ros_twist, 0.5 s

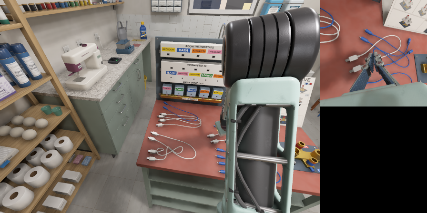R 532 -125 54, 50 -27 -82, 21 -88 42, 3. Base. Camera 4 149 636, 76 13 -64, 17 -99 0

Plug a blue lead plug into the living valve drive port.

twist: {linear: {x: -0.016, y: 0.042, z: -0.040}, angular: {x: 0.00, y: 0.00, z: 0.00}}
gripper: {position: 0.000}
cmd_vel: {linear: {x: 0.000, y: 0.000}, angular: {z: 0.000}}
